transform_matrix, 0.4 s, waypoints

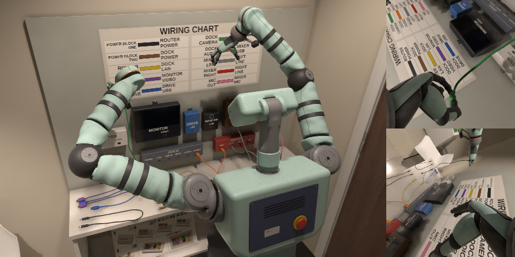R 534 -81 606, 44 -29 -85, 27 94 -19, 81, tips 13 -10 103, 18 89 104, 3 90 105. L 534 384 551, 65 66 -37, -71 70 0, 5, tips 15 -26 91, 17 -50 92, 5 -38 53. Base. Camera -505 451 921, 82 -31 -48, -35 -94 1
right matrix: -0.855 0.272 0.442 0.534 0.148 0.944 -0.294 -0.081 -0.497 -0.186 -0.847 0.606; gripper: 0.081; thumb: 0.013 -0.010 0.103; index: 0.018 0.089 0.104; middle: 0.003 0.090 0.105
left matrix: -0.262 -0.711 0.653 0.534 -0.260 0.703 0.662 0.384 -0.930 0.004 -0.369 0.551; gripper: 0.005; thumb: 0.015 -0.026 0.091; index: 0.017 -0.050 0.092; middle: 0.005 -0.038 0.053
base: 0.000 0.000 0.000

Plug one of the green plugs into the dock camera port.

right matrix: -0.855 0.272 0.442 0.535 0.149 0.945 -0.293 -0.081 -0.497 -0.184 -0.848 0.606
left gripper: 0.000; thumb: 0.016 -0.036 0.087; index: 0.017 -0.039 0.085
